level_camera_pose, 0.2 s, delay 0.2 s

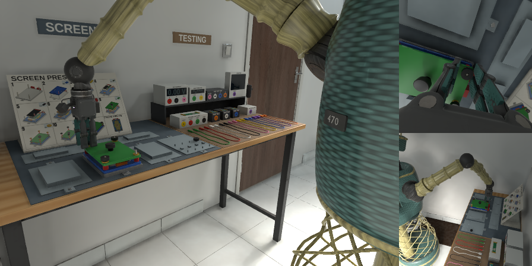R -377 287 826, -1 100 1, -68 -1 73, 31. Base. Camera 349, 1 29 96, 100 -3 0
R406572456499600501432499573031 B500500500

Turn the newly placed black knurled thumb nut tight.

R408571461500600500432500574030
